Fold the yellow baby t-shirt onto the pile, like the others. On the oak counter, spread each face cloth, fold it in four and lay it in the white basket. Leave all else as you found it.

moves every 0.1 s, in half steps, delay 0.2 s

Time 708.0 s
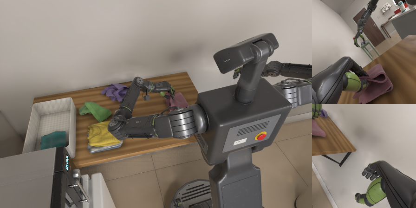C545 R615715513482596521438472574052t515513624i521580625m504580625r487581622l472583609e697656440 L513725489545589511414546480000t514461625i521445627m505446626r487453622l473451609e452695410

hold
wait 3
L501498498
hold
L501498498
hold
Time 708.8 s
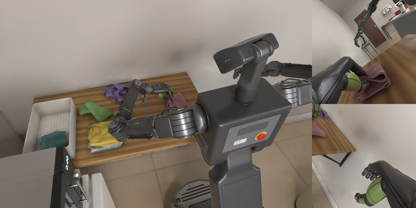C545 R615715513482596521438472574052t515513624i521580625m504580625r487581622l472583609e697656440 L511727489547588511414548480000t514461625i521445627m505446626r487453622l473451609e453696409

hold
L502502501
L503508502
L503510502
L502510501
L503510499
L503510499
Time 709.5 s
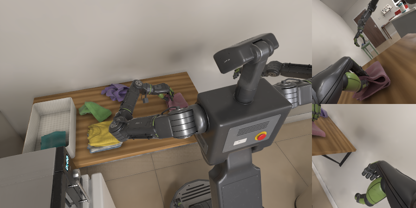C545 R615715513482596521438473574052t515513624i521580625m504580625r487581622l472583609e697656440 L512729490547588511414548480000t514461625i521445627m505446626r487453622l473451609e454697410

L502510501
L502510501
hold
L499500497
hold
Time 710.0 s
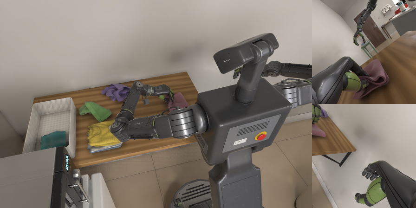C545 R615715513482596521438472574052t515513624i521580625m504580625r487581622l472583609e697656440 L513732490547588511414548480000t514461625i521445627m505446626r487453622l473451609e455699410

hold
L495498497499500502500t503477491
L490496496500500504500t502487495i500508497m500501498r500493501l498494501
L489494495500500504500t501507499i500492499m499488499r499483501l497480501
L489494495499500506500t501520500i500482500m499480500r499477500l500477501
L490494496499500506500t501523500i499480498m500484499r500479499l502480499
